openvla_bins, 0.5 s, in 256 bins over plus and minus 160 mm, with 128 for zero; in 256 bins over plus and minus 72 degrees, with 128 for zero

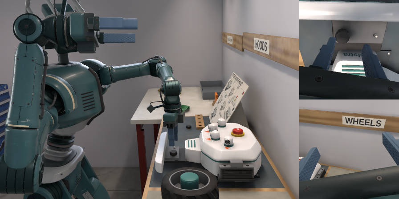R -41 -148 625, 100 -2 9, 9 -2 -100, 110. L 94 160 1128, 6 97 24, 32 -24 91, 46. Base. Camera 550, -7 -97 -24

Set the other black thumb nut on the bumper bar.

128 128 128 128 128 128 255 148 94 201 126 94 120 107 128 128 128
